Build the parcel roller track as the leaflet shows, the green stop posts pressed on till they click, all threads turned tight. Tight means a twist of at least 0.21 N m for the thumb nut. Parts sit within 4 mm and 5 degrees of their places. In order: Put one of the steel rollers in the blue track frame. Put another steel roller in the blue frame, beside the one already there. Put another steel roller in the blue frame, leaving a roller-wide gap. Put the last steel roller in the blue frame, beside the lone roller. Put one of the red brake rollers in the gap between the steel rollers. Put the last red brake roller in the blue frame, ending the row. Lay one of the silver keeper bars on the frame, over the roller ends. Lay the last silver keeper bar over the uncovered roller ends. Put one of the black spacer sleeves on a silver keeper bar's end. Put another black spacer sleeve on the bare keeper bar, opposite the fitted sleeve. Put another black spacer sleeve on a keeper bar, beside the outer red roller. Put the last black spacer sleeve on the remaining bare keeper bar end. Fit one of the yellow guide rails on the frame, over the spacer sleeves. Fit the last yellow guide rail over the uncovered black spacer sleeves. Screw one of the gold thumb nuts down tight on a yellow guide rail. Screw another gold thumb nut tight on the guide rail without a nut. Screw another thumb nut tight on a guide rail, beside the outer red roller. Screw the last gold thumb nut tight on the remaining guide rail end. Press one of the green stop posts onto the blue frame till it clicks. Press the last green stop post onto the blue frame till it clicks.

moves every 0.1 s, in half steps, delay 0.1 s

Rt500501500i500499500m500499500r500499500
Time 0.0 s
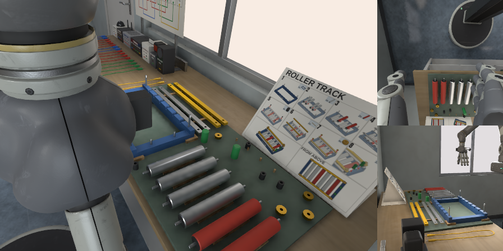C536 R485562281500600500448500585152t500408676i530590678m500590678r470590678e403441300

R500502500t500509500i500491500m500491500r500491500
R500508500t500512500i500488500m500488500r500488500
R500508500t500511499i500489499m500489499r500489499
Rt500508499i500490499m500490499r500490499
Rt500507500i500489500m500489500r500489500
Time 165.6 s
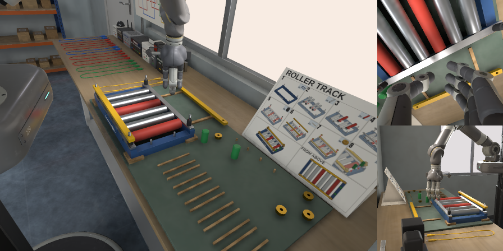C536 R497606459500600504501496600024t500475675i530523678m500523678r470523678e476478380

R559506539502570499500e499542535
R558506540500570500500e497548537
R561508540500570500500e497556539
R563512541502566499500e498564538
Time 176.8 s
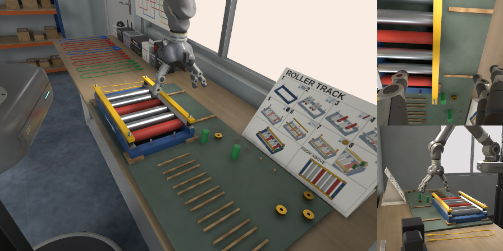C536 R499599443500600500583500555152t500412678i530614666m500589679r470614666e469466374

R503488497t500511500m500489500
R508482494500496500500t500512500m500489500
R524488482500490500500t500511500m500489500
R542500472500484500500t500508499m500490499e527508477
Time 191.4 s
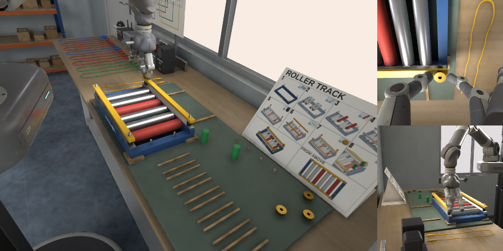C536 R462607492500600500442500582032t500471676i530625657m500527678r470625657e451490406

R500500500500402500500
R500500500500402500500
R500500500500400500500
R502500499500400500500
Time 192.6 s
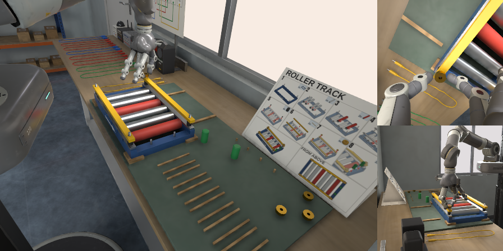C536 R463606492500600500459500409032t500471676i530625657m500527678r470625657e469502400

hold
R500500500500500500500t500501500m500499500
Rt500505500m500495500
R499498498500502500500
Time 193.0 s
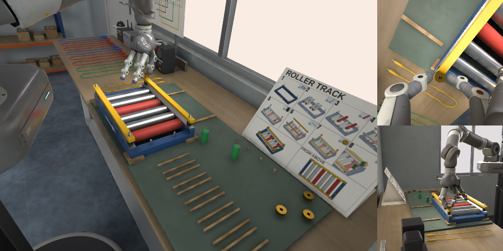C536 R463607492500600500458500409032t500471676i530625657m500527678r470625657e468502400

R502498499500504500500t500505500m500495500
R502500499500504500500t500505500m500501500
R500500500500514500500t500502499m500495498
R500500500500532500500t500507497i500495505m500486495r500495505
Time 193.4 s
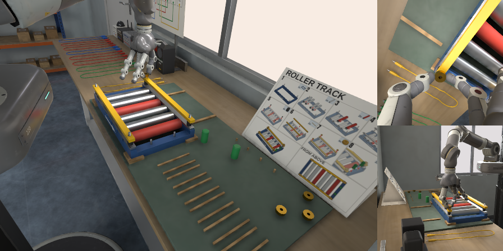C536 R463606492500600500455500411024t500476676i530625657m500524678r470625657e468502400

R499500498500556500500t500512495i500493506m500478492r500493506
R500500500500580500500t500513495i500493506m500478491r500493506e481482506
R500500500500594500500t500513495i500492506r500492506e467470510
R500498500500598500500i500492506m500479492r500492506
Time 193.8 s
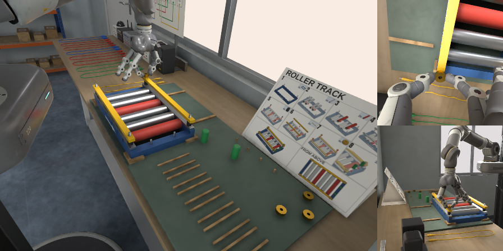C536 R463607492500600500424500436021t500477675i530619662m500521677r470619662e466500401

R500498500500598500500i500492506r500492506
R502498499500598500500i500492505r500492505
R500498500500596500500i500492505r500492505
R500498500500596500500i500494504r500493504
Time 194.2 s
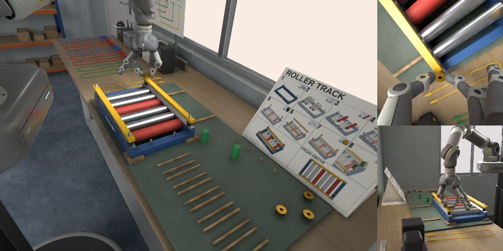C536 R463607492500600500401500515021t500477675i530608670m500521677r470608670e461496403

R500498500502598499500i500493504r500493504
R500498500502598499500i500496502
R500498500500598500500
R500498500500600500500i500498501r500497501
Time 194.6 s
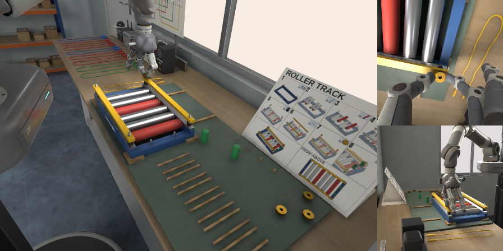C536 R463607492500600500439500579021t500477675i530601674m500521677r470600674e458494404

R500498500500600500500
R499498498500600500500i500497501r500497501
R500498500501602502500r500496501
R500498500500602500500
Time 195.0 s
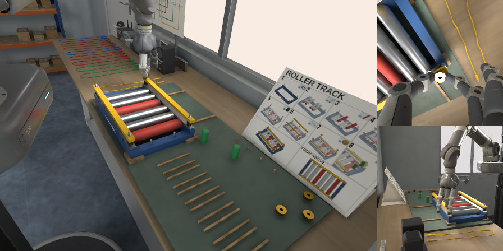C536 R463607492500600500512500599021t500477675i530598675m500521677r470597675e454492405

R500498500500602500500t500514495i500497501
R500498500502602499500e484492503
R500498500502602499500
R500498500500602500500
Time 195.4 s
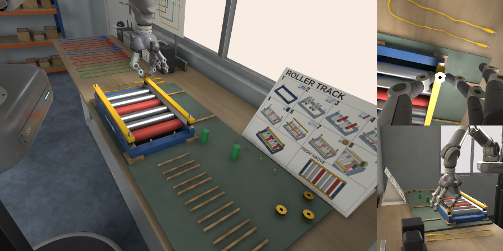C536 R463607492500600500573500569021t500477675i530596676m500521677r470594676e450490406

R500498500500602500500
R500498500500602500500
R500498500500602500500
R500498500500602500500
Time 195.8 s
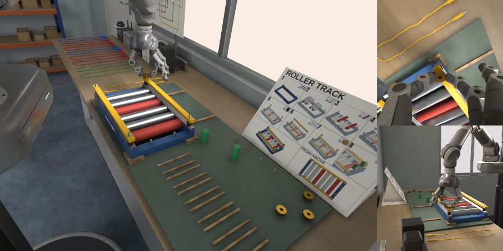C536 R463607492500600500599500486021t500477675i530595676m500521678r470594676e444489408

R500498500502602499500
R500498500502602499500
R500498500500602500500
R501498502500602500500
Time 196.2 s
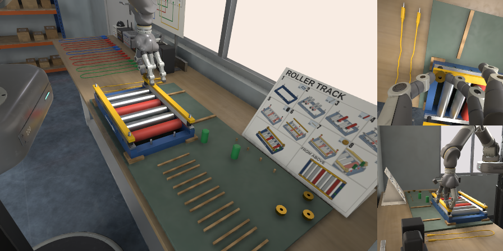C536 R462607492500600500560500420021t500477675i530595676m500521678r470594676e438488410

R501498502500602500500e475500505
R502496499500602500500
R502498499500592500500
R500498500499554498500
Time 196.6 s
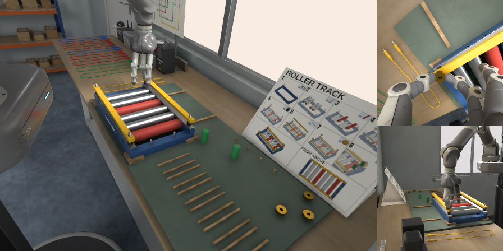C536 R462607492499600500486500401021t500477675i530595676m500521678r470594676e432489412

hold
hold
Rt500512496m500480492
Rt500506498m500490497
R502498499500498500500t500499500m500500501
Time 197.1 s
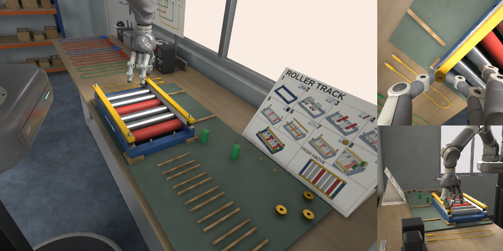C536 R462607492500600499471500404021t500477675i530595676m500521678r470594676e430490412

R502498499500496500500t500498500m500501500
R502498499500492500500t500497500m500502500
R500500500500478500500t500497500m500503499
R499502498501460502500i500502499m500503499r500502499
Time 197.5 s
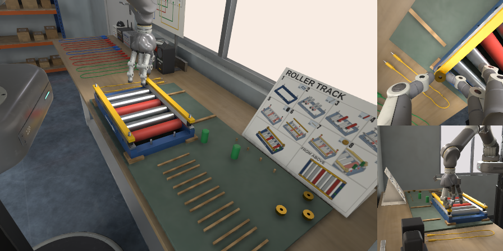C536 R463606492500600499475500403025t500475675i530595676m500523679r470594676e430489412

R499502498501432502500i500505497r500506498
R502500499500408500500t500498500i500516491r500517491
R500500500500400500500i500520488r500520489
R500500500500398500500i500517490r500519488
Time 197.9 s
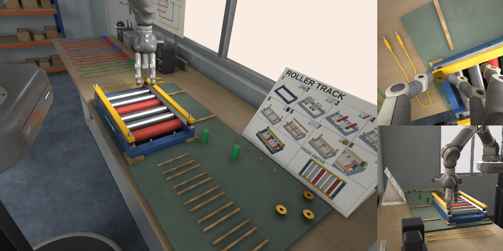C536 R463607492500600500524500403030t500472676i530601673m500526678r470601673e434489411

R499500498500398500500i500512492r500514490e533498490
R499500498500398500500i500509493r500508493
R502498499500398500500
R500500500500398500500r500504497
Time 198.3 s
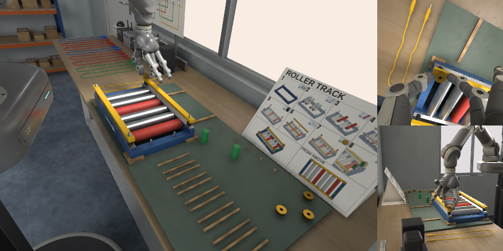C536 R463607492500600500586500449032t500471676i530621661m500526678r470622660e441489409

R500500500501400502500i500502498r500503497
R500500500498398501500r500504496
R502498499498398501500r500502498
R499500498500398500500
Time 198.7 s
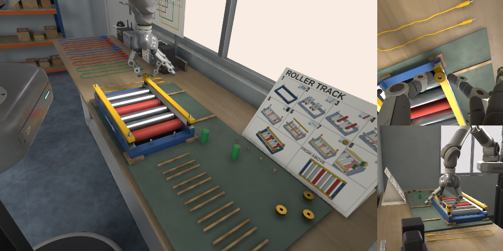C536 R463607492500600500599500516032t500471676i530624658m500526678r470623658e446489408

R500500500500398500500
R502498499500400500500
R500498500500400500500
R500500500500398500500
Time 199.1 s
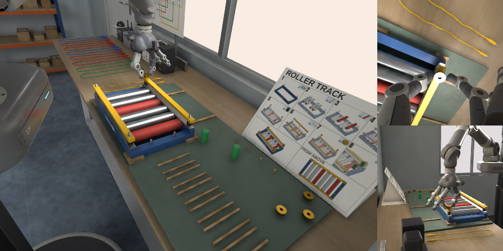C536 R463607492500600500558500582032t500471676i530624657m500526678r470625657e451490406

R500500500500398500500
R502500499500400500500
R499500498500400500500
R500500500499402498500e522514495
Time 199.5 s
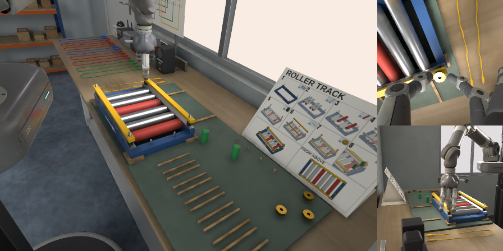C536 R463607492500600500474500596032t500471676i530624657m500526678r470625657e455492405

R500500500499404498500
R502500499500404500500
R500500500500402500500
R500500500500404500500
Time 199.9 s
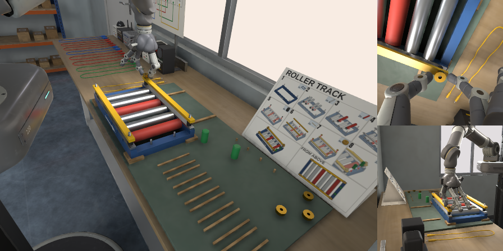C536 R462607492500600500414500552032t500471676i530624657m500526678r470625657e460494403

R500500500500404500500
R502500499500404500500
R500500500500404500500
R500500500500402500500
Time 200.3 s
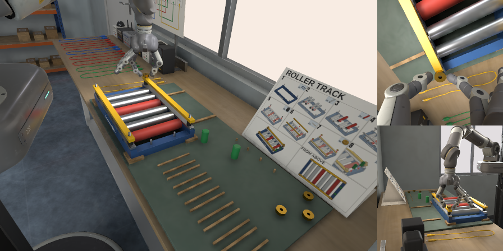C536 R463607492500600500402500479032t500471676i530624657m500526678r470625657e463496402

R500500500499402498500e516516494
R499500498499404498500e532532488
R500500500500424500500e536538487
R503498500500462500500
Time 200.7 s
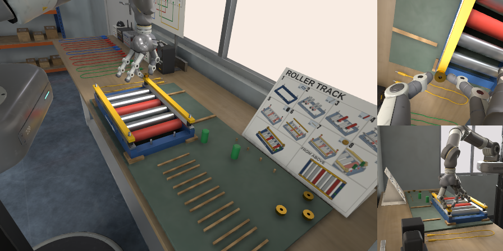C536 R462607492500600500443500418032t500471676i530624657m500526678r470625657e467500401

R500498500
R497500500500500500500
hold
hold
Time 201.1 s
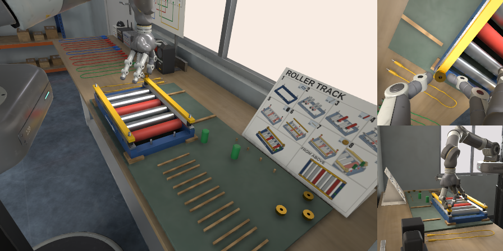C536 R463607492500600500459500409032t500471676i530624657m500526678r470625657e469503400

hold
R497498500500502500500t500503500m500498500
Rt500504500m500496500
R500500500500504500500t500504500
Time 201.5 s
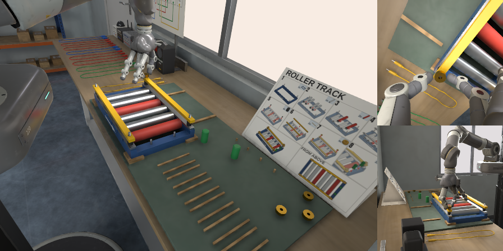C536 R463607492500600500458500409031t500472676i530624657m500526678r470625657e469503400

R502500499500508500500t500504500m500496500
R502500499500520500500t500504500m500501500
R500500500500540500500t500504499i500498501m500493498r500498502
R500500500500566500500t500509497i500493506m500485495r500493506e481480506
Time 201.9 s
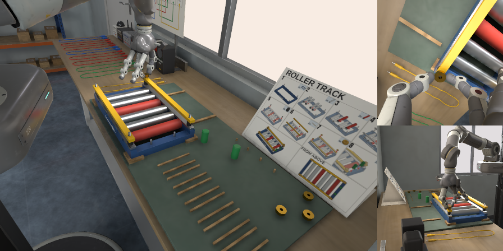C536 R463607492500600500451500413025t500475676i530624657m500524678r470625657e469503400

R502500499500588500500t500513495i500493506m500478492e471470509
R500498500500596500500i500492506r500492506
R500498500500598500500t500514495i500492506m500480492r500492506
R500498500502598499500i500492506r500492506
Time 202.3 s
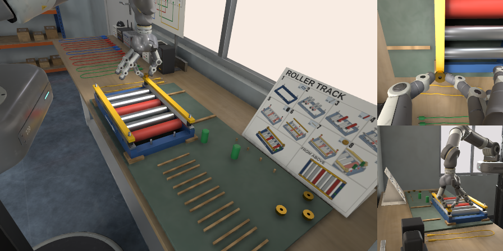C536 R463607492500600500409500458021t500477675i530617663m500521677r470618663e465499402

R500498500502596499500i500492505r500492505
R500498500500596500500i500492505r500492505
R500498500500598500500i500492505r500492505
R500498500500598500500i500492505r500492505
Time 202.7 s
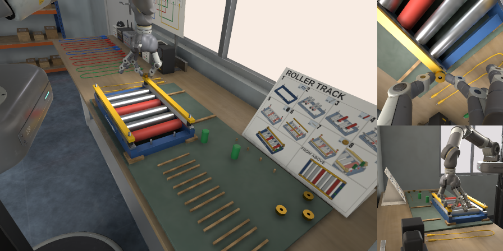C536 R463607492500600500405500531020t500477675i530607670m500521677r470607670e462496403

R500498500500596500500i500492504r500492504
R500498500500596500500
R500498500500598500500e490492501
R500498500500598500500i500497501m500480493r500497501
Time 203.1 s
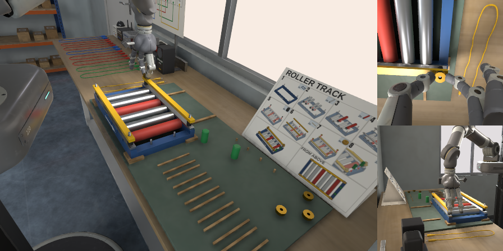C536 R463607492500600500452500588020t500477675i530598675m500521677r470598675e458494404

R500498500500600500500
R500498500502602499500
R500498500502602499500
R500498500500602500500
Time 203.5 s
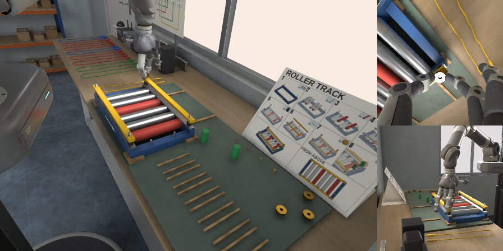C536 R463607492500600500528500596020t500477675i530595676m500520677r470595676e455492405

R500498500500602500500
R500498500500602500500
R500498500500602500500e485496504
R500498500500602500500
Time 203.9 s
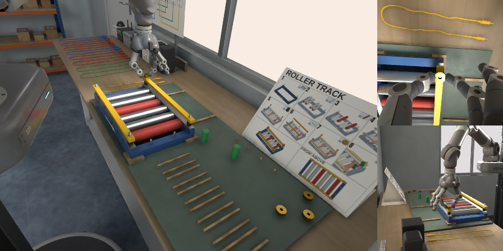C536 R463607492500600500583500556020t500477675i530595676m500520677r470595676e450490407

R500498500500602500500
R500498500500602500500
R500498500502602499500
R500498500502602499500
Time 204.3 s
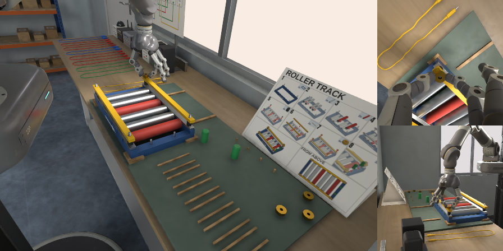C536 R463607492500600500596500471020t500477675i530595676m500521678r470595676e446490408

R500498500500602500500
R500498500500602500500
R500498500500602500500
R500496500500602500500
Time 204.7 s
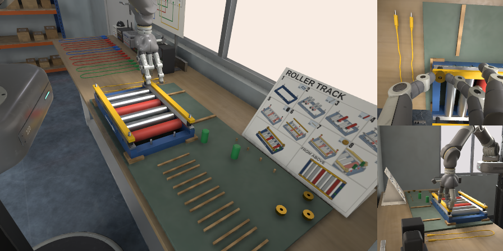C536 R463607492500600500546500411020t500477675i530595676m500521678r470595676e439489410

R500498500500602500500e478500505
R500498500502582499500
R502496499502540499500
hold
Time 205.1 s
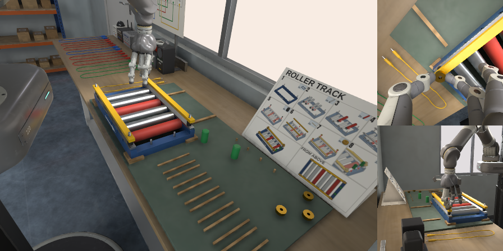C536 R463607492500600500475500403020t500477675i530595676m500521678r470595676e434489411

R500498500500500500500
hold
hold
R500496500500498500500t500507498m500488496
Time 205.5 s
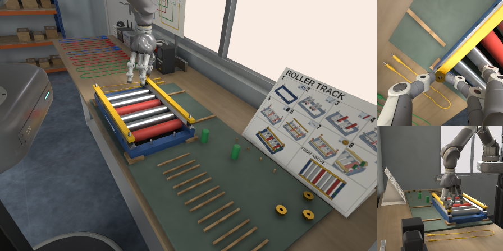C536 R463607492500600500471500404020t500477675i530595676m500521678r470595676e434489411

R502496499500496500500t500501500m500499500
Rt500499500m500501500
R500498500500494500500t500498500m500502500
R499500498500478500500t500496499m500503499
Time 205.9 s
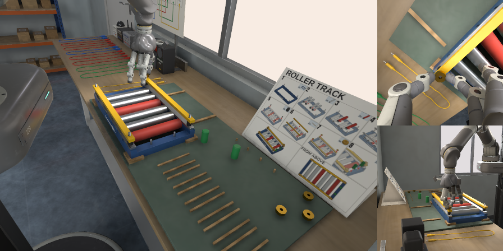C536 R463607492500600500473500404023t500476676i530595676m500522678r470595676e434489411

R499500498500460500500
R502500499500432500500t500497500
R500500500500408500500i500512494m500502500r500512494
R502500499500400500500i500520489r500520489
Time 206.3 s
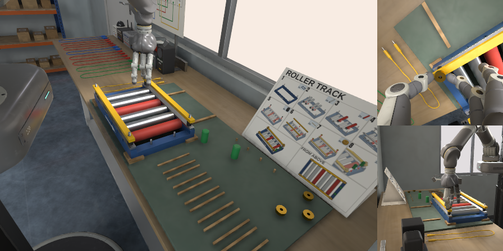C536 R463607492500600500505500400029t500473675i530595676m500525678r470595676e436489411

R499500498500398500500t500499500i500520488r500520488
R500500500500398500500i500516489r500516489
R500500500498398501500t500499500i500511491r500511491
R500500500500398503500i500507494r500507494e533506490
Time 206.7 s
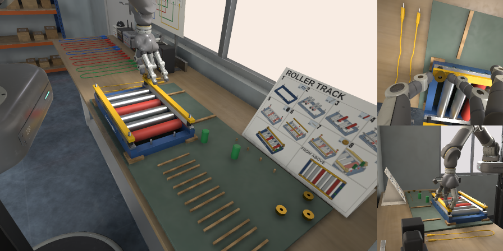C536 R463607492501600500574499433032t500472675i530617664m500527678r470617663e442489409

R502500499501398502500i500504496
R500500497500398500500r500505496
R499498498500398500500i500502499
R498498501500398500500r500503497
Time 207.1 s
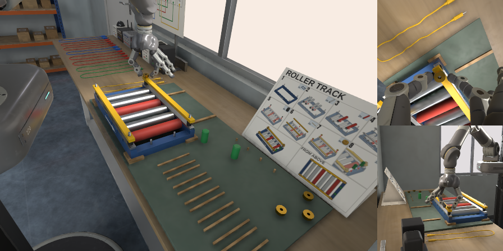C536 R463607492500600500600500506032t500471675i530623658m500527678r470622660e448490407

R502500499500400500500
R502500499500400500500
R500500500500398500500e526512494
R500500500500398500500
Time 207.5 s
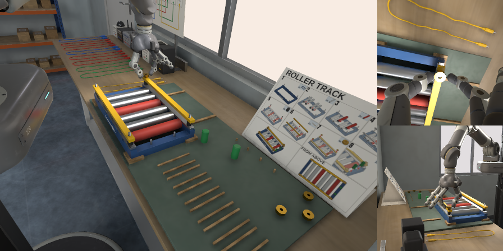C536 R463607492500600500566500575032t500471675i530625657m500527678r470625657e452491405

R502500499500400500500
R500498500500400500500
R500498500499402498500
R502500499499404498500
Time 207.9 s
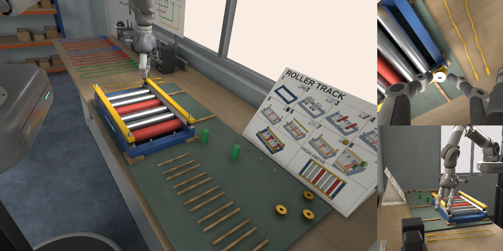C536 R462607492500600501493499600032t500471675i530625657m500527678r470625657e457493404

R500500500500404500500
R500500500500404500500
R500500500500404500500
R499500498500402500500e517512496
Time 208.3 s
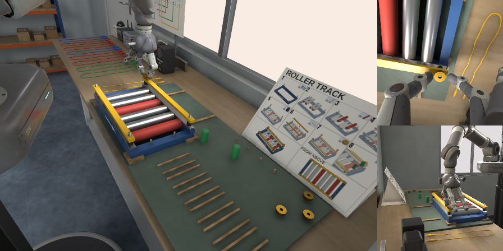C536 R463607492500600500433500575032t500471675i530625657m500527678r470625657e460495403

R500500500500402500500
R502500499500404500500
R500500500499404498500
R500500500499404498500
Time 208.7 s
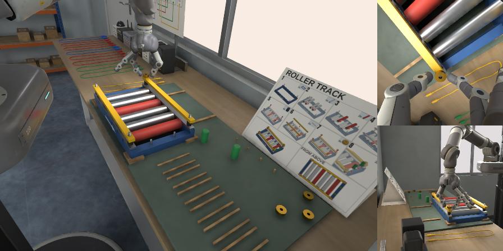C536 R463607492500600500400500499032t500471675i530625657m500527678r470625657e463497402

R498498501500404500500
R500500500500402500500e523520491
R499502498500400500500e541540486
R502500499500420500500e538540486
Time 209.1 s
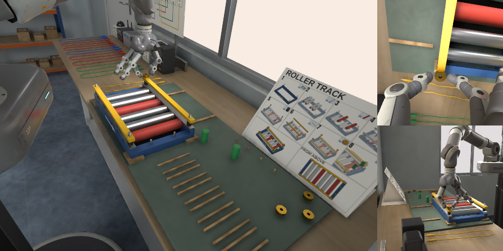C536 R462607492500600500428500431032t500471675i530625657m500527678r470625657e466500401

R502498499500460500500
hold
R498500501
hold
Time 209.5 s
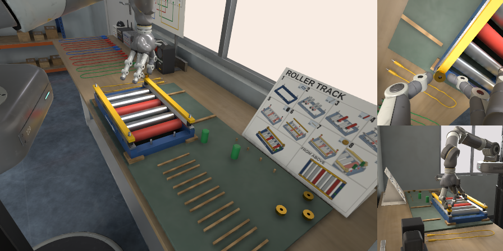C536 R463607492500600500459500409032t500471675i530625657m500527678r470625657e471505399

Rt500504500m500496500
R500500500500502500500
Rt500504500m500496500
R499500498500504500500t500504500m500496500
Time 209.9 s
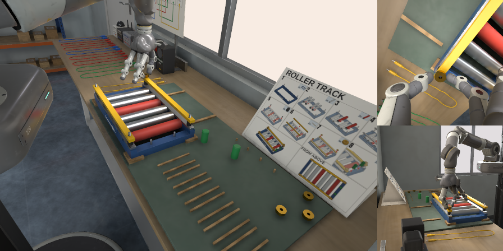C536 R463607492500600500458500409029t500473675i530625657m500525678r470625657e471505400

R499498498500512500500t500504500m500501500
R500498500500528500500t500499500m500500501
R500500500500552500500t500504499i500498501m500492498r500498502
R500500497500578500500t500509496i500495505m500484494r500493506e474470509
